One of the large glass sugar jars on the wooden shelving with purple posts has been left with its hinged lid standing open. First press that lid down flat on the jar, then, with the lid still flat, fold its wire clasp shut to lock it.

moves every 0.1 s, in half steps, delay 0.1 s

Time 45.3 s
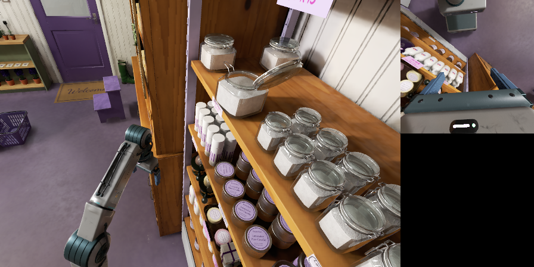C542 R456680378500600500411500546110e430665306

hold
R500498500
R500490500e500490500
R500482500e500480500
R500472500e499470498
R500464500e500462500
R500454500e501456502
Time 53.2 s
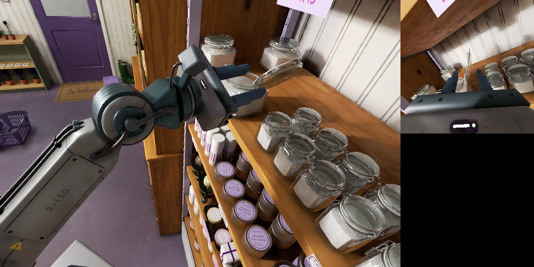C542 R532542338586500551548538421045e429599267

R544500529
R528498515
hold
hold
hold
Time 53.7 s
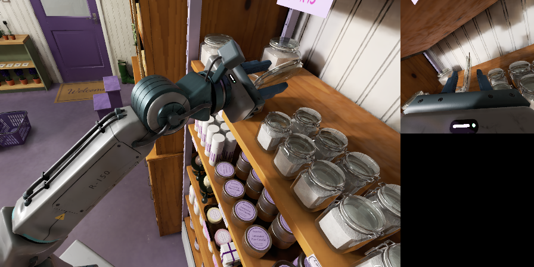C542 R538542343586500551547538421045e432598274

R493494509490500496500
R486488519481500491500
R480484530474500485500
R478486535472500484500
R477492538471500482500
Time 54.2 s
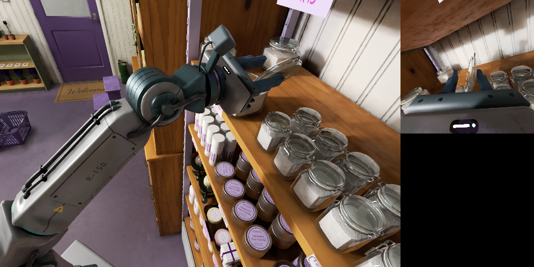C542 R536539347586500551550523416045e432597278

R477498540472500484500
R480504534478500488500
R481506532485500491500
R486510523493500494500
R490510517497500497540
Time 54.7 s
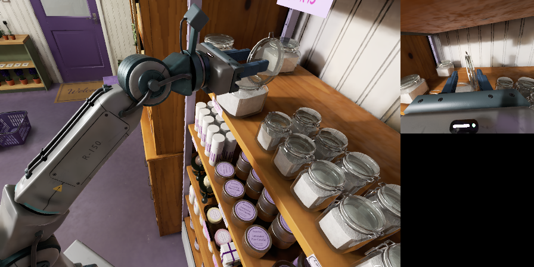C542 R530540356586500551551500414045e430597281

R494508507500500500540
R499508503500500500540
R499512503500500500520
R496518506
R497522508
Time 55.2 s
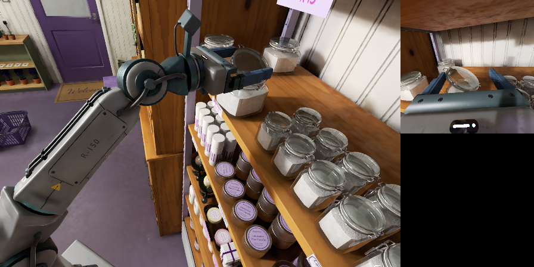C542 R529542358586500551551499414104e430597278

R498524505
R499524503
R501522502
R500520500
R502518499
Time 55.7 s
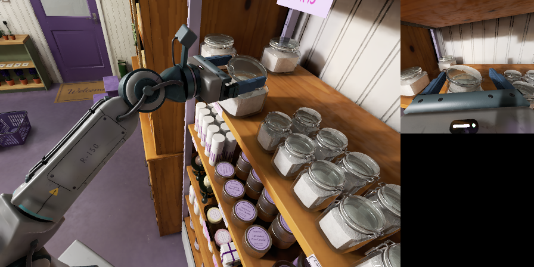C542 R528549360586500551551499414105e429598274

R502514499
R502510499
R497500508
R493488516
R489474520
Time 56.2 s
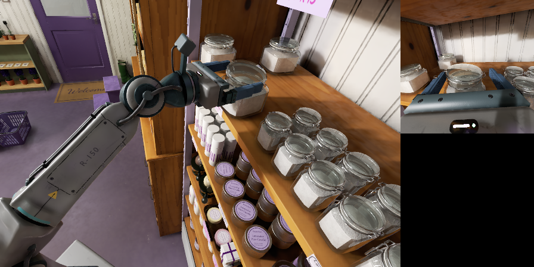C542 R527550360586500551551499414104e428597275

R487468525501500502500
R483476537498500505500
R481490549495500509466
R478504552
R480512541499500503500
